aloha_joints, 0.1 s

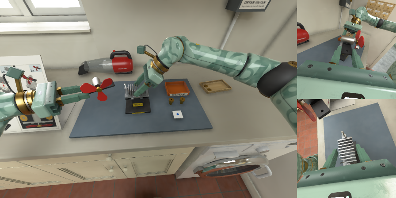R joints 94 28 -84 90 -90 69 -53, 518 13 1045, -1 66 -75, 100 1 0, 57. L joints 17 44 4 124 -94 68 -58, 450 186 1100, 39 -91 -14, -92 -40 1, 32. Torso joints 316. Base. Head -5 46. Camera 155 -6 1353, 69 -6 -72, -8 -100 0
[0.302, 0.760, 0.065, 2.167, -1.633, 1.190, -1.012, 0.29, 1.646, 0.492, -1.461, 1.577, -1.579, 1.210, -0.922, 0.52, 0.316, 0.000, 0.000, 0.000, -0.080, 0.802]

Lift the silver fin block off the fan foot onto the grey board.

[0.301, 0.758, 0.066, 2.167, -1.632, 1.189, -1.013, 0.00, 1.634, 0.482, -1.463, 1.573, -1.585, 1.192, -0.913, 0.52, 0.316, 0.000, 0.000, 0.000, -0.080, 0.801]
